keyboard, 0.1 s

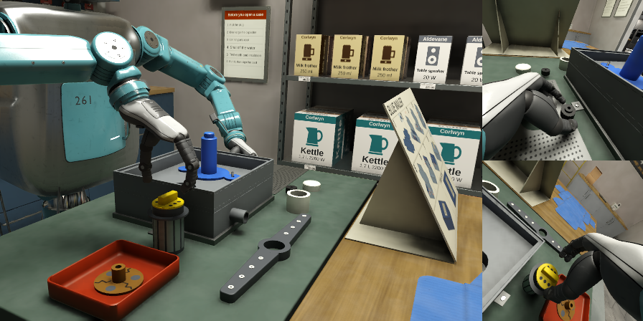R -120 216 659, 0 100 0, 89 0 -46, 68, tips 15 5 124, 23 88 126, 6 88 125. L -9 333 1029, -36 64 -68, -89 0 46, 24, tips 16 -20 124, 15 -74 125, 6 -43 75. Base. Camera 348, 1 26 96, 100 -3 0

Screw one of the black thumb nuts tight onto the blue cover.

L> a1 x6 thumb 0 -2 0 index 0 2 0
